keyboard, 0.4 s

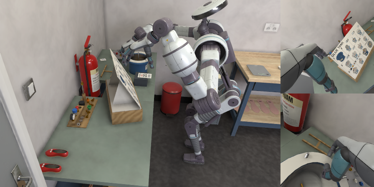R -98 866 1893, 0 100 1, -100 0 9, 16, tips 24 32 134, 26 82 135, 9 54 88. L 8 542 1091, -1 100 0, 97 1 -24, 119, tips 21 14 152, 30 -130 154, 6 -130 154. Base. Camera 1006, 2 56 83, 100 -3 0

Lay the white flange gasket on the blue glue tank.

R> z2 thumb 0 -2 2 index 0 3 0
